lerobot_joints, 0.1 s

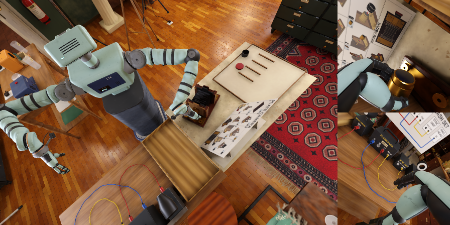R joints 43 104 -24 123 -111 68 -164, 460 -341 320, 0 0 -100, 98 17 0, 81, tips 13 -10 103, 18 89 104, 3 90 105. L joints 52 81 -63 116 88 -112 116, 408 415 104, -43 21 -88, -76 -61 23, 38, tips 13 -14 105, 20 -65 105, 5 -65 105. Torso joints 215. Base. Camera 788 295 1037, -45 -3 -89, 34 92 -20
{"right_j1.pos": 42.8, "right_j2.pos": 104.3, "right_j3.pos": -23.6, "right_j4.pos": 122.9, "right_j5.pos": -111.3, "right_j6.pos": 67.6, "right_j7.pos": -164.2, "right_grip.pos": 100, "right_thumb_x.pos": 12.6, "right_thumb_y.pos": -10.4, "right_thumb_z.pos": 103.3, "right_index_x.pos": 17.8, "right_index_y.pos": 89.0, "right_index_z.pos": 104.3, "right_middle_x.pos": 3.4, "right_middle_y.pos": 89.6, "right_middle_z.pos": 105.3, "left_j1.pos": 52.1, "left_j2.pos": 81.1, "left_j3.pos": -63.0, "left_j4.pos": 115.5, "left_j5.pos": 87.6, "left_j6.pos": -111.9, "left_j7.pos": 116.4, "left_grip.pos": 47, "left_thumb_x.pos": 12.7, "left_thumb_y.pos": -14.0, "left_thumb_z.pos": 104.5, "left_index_x.pos": 20.1, "left_index_y.pos": -64.7, "left_index_z.pos": 105.3, "left_middle_x.pos": 5.0, "left_middle_y.pos": -65.0, "left_middle_z.pos": 105.1, "t1.pos": 215.3, "forward.pos": 0.0, "left.pos": 0.0, "turn_left.pos": 0.0}

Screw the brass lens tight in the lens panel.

{"right_j1.pos": 42.8, "right_j2.pos": 104.3, "right_j3.pos": -23.6, "right_j4.pos": 122.9, "right_j5.pos": -111.3, "right_j6.pos": 67.6, "right_j7.pos": -164.2, "right_grip.pos": 100, "right_thumb_x.pos": 12.6, "right_thumb_y.pos": -10.3, "right_thumb_z.pos": 103.3, "right_index_x.pos": 17.8, "right_index_y.pos": 89.0, "right_index_z.pos": 104.3, "right_middle_x.pos": 3.4, "right_middle_y.pos": 89.6, "right_middle_z.pos": 105.3, "left_j1.pos": 54.7, "left_j2.pos": 79.1, "left_j3.pos": -61.3, "left_j4.pos": 101.9, "left_j5.pos": 105.8, "left_j6.pos": -109.9, "left_j7.pos": 97.2, "left_grip.pos": 30, "left_thumb_x.pos": 12.7, "left_thumb_y.pos": -21.0, "left_thumb_z.pos": 103.5, "left_index_x.pos": 20.1, "left_index_y.pos": -60.6, "left_index_z.pos": 105.3, "left_middle_x.pos": 5.0, "left_middle_y.pos": -60.0, "left_middle_z.pos": 105.1, "t1.pos": 215.2, "forward.pos": 0.1, "left.pos": -0.1, "turn_left.pos": 0.0}
